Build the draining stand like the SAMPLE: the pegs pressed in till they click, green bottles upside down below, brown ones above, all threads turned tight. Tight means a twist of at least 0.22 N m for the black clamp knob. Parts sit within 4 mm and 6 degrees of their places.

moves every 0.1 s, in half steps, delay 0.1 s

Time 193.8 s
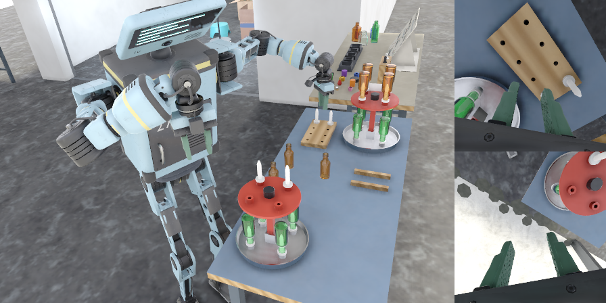C533 R465639460500600500594500533046e396615453 L591711653499600499477501597032e522635677

L555534569502500499500e534514479
L545534558e534514478
L538530546
L522520526
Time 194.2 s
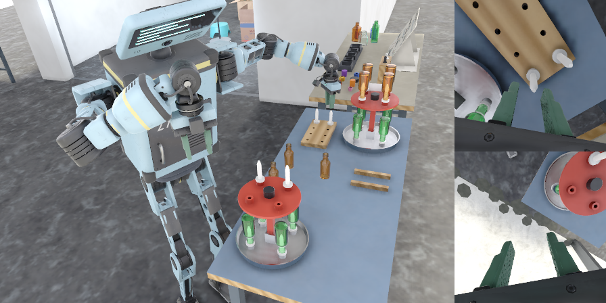C533 R466639460501600500594500533046e395615453 L601718666499600500477500597032e527638674

L509504506
hold
hold
hold
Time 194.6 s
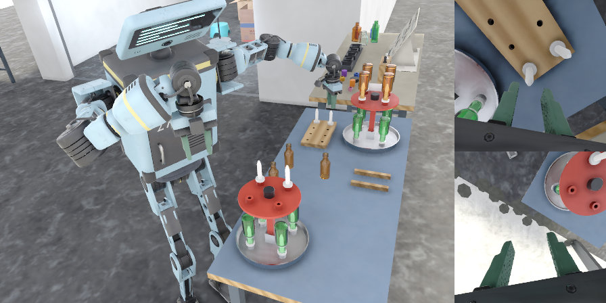C533 R465639460500600500594500533046e396615453 L602719668500600500477500597032e530639671

hold
L500530498
L499558498
L500568498e518526484
L502566500
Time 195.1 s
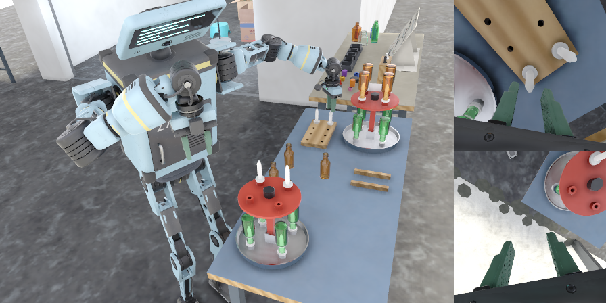C533 R465639460500600500594500533046e396615453 L602728667500600500477500597032e533642669

L502558500
L500546502
L500524500
hold
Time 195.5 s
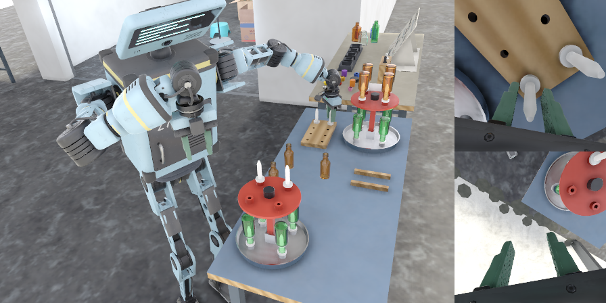C533 R466639460500600500594500533046e395615453 L602739667500600500477500597032e536645666

L500500500
L500500500500500500468
L500500500
hold
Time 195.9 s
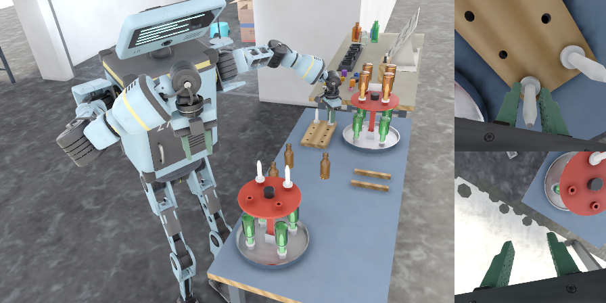C533 R465639460500600500594500533046e395615453 L602740667500600500477500597019e536645666

hold
L500496500
L498468500
L498442500
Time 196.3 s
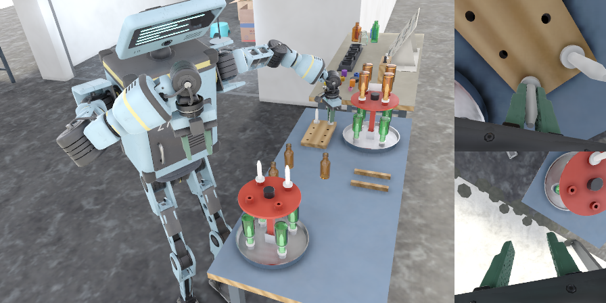C533 R466639460500600500594500533046e395615453 L603737667500600500477500597013e535644667

L498456500
L500484500
hold
hold
